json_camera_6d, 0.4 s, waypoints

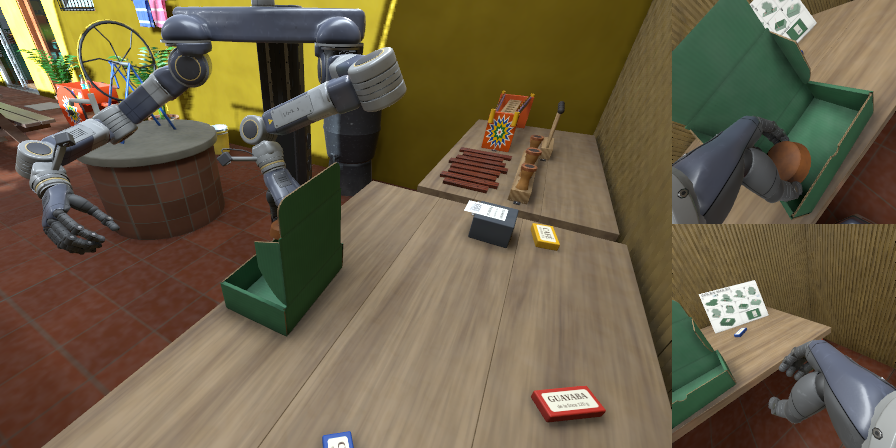R -487 18 677, 75 56 35, 7 45 -89, 42, tips 15 19 124, 21 75 125, 4 75 125, -12 76 122, -28 78 109. L -126 9 784, -1 84 53, -61 -43 67, 61, tips 14 -8 125, 24 -82 126, 7 -84 126, -11 -43 56, -22 -42 51. Base. Camera 1334, 1 -85 -53
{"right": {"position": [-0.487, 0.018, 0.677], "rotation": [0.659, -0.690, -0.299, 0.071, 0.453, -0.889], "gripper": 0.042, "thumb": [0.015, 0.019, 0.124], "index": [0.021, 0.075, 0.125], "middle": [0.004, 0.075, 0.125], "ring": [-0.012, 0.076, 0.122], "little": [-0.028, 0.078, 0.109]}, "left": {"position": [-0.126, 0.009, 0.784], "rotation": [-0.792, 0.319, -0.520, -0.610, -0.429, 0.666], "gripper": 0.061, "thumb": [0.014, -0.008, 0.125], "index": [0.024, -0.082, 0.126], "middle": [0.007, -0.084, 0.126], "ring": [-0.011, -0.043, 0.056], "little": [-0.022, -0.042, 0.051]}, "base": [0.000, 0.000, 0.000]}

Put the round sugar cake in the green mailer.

{"right": {"position": [-0.486, 0.017, 0.677], "rotation": [0.659, -0.690, -0.299, 0.071, 0.453, -0.889], "gripper": 0.042, "thumb": [0.015, 0.019, 0.125], "index": [0.021, 0.076, 0.125], "middle": [0.004, 0.075, 0.125], "ring": [-0.012, 0.076, 0.122], "little": [-0.027, 0.078, 0.110]}, "left": {"position": [-0.092, 0.063, 0.797], "rotation": [-0.787, 0.324, -0.525, -0.617, -0.426, 0.662], "gripper": 0.046, "thumb": [0.014, -0.019, 0.124], "index": [0.023, -0.078, 0.126], "middle": [0.007, -0.078, 0.125], "ring": [-0.010, -0.042, 0.056], "little": [-0.021, -0.042, 0.051]}, "base": [0.000, 0.000, 0.000]}
